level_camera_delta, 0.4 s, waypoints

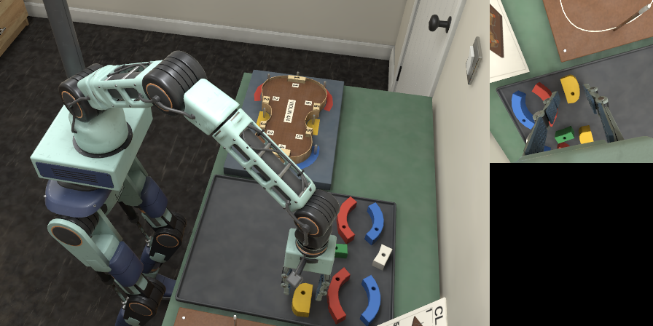R 131 1073 579, 0 100 0, -98 0 21, 58. Base. Camera 1150, 0 75 66, 100 0 0

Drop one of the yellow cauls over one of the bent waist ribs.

R500531501 B500500500
